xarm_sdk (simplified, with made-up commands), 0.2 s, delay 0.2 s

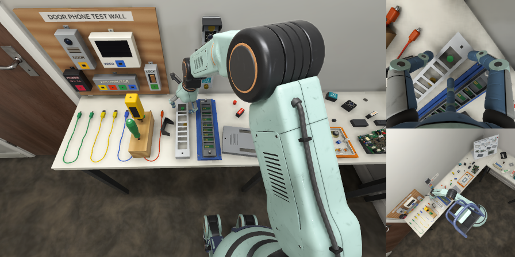R 558 247 57, 19 20 -96, 29 -95 -14, 76, tips 0 -46 147, 40 23 147, -39 23 146. Base. Camera 42 209 682, 52 -1 -85, -1 -100 0
arm.set_servo_cartesian([557.6, 246.9, 57.1, -171.9, -14.0, 15.3])
arm.set_gripper_position(452)
arm.move_thumb(0.0, -45.9, 146.8)
arm.move_index(39.7, 23.1, 146.6)
arm.move_middle(-39.4, 23.0, 146.4)
base.move(0.0, 0.0, 0.0)

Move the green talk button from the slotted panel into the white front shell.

arm.set_servo_cartesian([554.8, 247.3, 48.0, -168.2, -19.8, 14.3])
arm.set_gripper_position(455)
arm.move_index(40.2, 23.0, 146.6)
arm.move_middle(-39.8, 22.9, 146.4)
